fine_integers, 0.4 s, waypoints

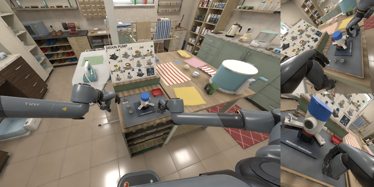R 510 -209 34, 0 1 -100, 100 1 0, 16, tips 17 30 123, 25 63 124, 6 62 124, -14 43 56. L 490 114 163, 0 0 -100, -83 56 0, 54, tips 17 -12 124, 27 -82 125, 6 -82 125, -13 -40 66. Base. Head -6 46. Camera 130 -9 619, 70 -8 -71, -11 -99 0
51032,-20889,3419,-22039,-22309,-55,1600,1665,3007,12328,2497,6308,12450,560,6206,12437,-1353,4253,5628,49032,11352,16257,-14717,27742,-36,5406,1678,-1157,12354,2674,-8196,12516,560,-8231,12479,-1310,-4017,6648,0,0,0,-1112,7944

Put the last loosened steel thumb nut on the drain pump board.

51018,-20871,2767,-22045,-22303,-59,114,1784,4071,12029,2498,5729,12278,560,5725,12228,-1341,4240,5646,49045,11367,16235,-14717,27746,-35,5429,1693,-1207,12434,2683,-8212,12517,560,-8190,12472,-1314,-4016,6659,-5,0,2,-1131,7935
